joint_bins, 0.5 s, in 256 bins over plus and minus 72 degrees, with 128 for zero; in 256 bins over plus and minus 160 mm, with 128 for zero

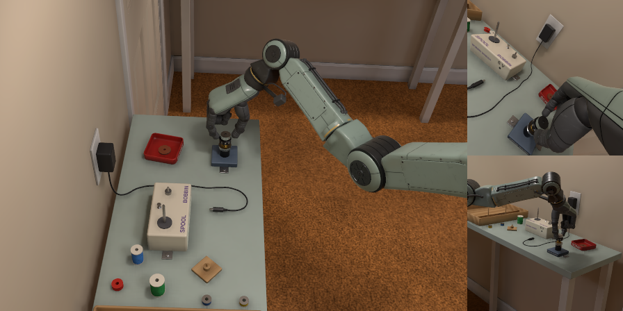R joints 27 44 66 31 -89 -55, 746 -214 93, 0 -1 -100, 84 54 0, 16, tips 19 32 148, 20 81 150, 8 53 89, -14 48 80. Torso joints 597. Camera 303 714 1051, 29 -64 -71, -89 -45 5

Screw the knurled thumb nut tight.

128 131 122 131 126 120 18 128 131 128 128 123 128 128 128 128 128 128 128 128
